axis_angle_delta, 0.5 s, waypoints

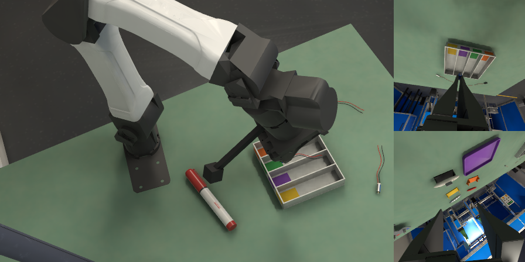R 312 -340 117, 62 46 -63, -24 88 41, 75. L 288 139 92, 39 5 -92, -11 99 0, 6. Camera 148 -327 953, 2 55 -84, 96 -24 -14

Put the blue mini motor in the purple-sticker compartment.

left position: -0.5 0.3 -6.0; rotation: 0.12 0.61 -0.78 0.5; gripper: 0.3
